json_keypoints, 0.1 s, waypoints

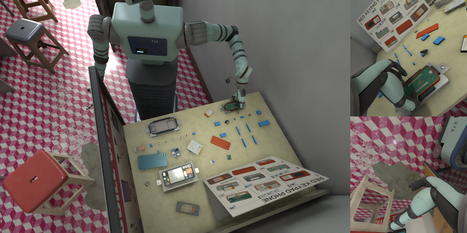R 185 -491 469, 81 -51 -27, 3 50 -87, 81, tips 13 -10 103, 18 89 104, 3 90 105. L 266 519 853, 4 -8 -100, -94 -34 -1, 28, tips 13 -11 91, 13 -68 92, 5 -36 62. Base. Camera 789 121 1759, -42 4 -91, -3 100 6
{"right": {"points": [87.0, -429.6, 500.8, 183.3, -516.4, 512.3, 186.2, -466.4, 425.0], "thumb": [12.6, -10.3, 103.3], "index": [17.8, 89.0, 104.3], "middle": [3.4, 89.6, 105.3]}, "left": {"points": [261.7, 528.5, 973.0, 243.5, 510.6, 853.2, 289.1, 526.9, 853.7], "thumb": [12.6, -11.1, 90.7], "index": [12.9, -67.7, 91.7], "middle": [5.3, -36.5, 62.3]}, "base": [0.0, 0.0, 0.000]}

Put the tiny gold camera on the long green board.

{"right": {"points": [87.4, -430.3, 501.0, 184.0, -516.7, 512.2, 186.2, -467.1, 424.8]}, "left": {"points": [264.0, 531.0, 978.5, 248.5, 514.1, 858.8, 288.7, 528.5, 859.2], "thumb": [13.6, -17.1, 90.7], "index": [13.9, -61.7, 91.7], "middle": [5.4, -36.5, 62.4]}, "base": [0.2, 1.0, -0.001]}
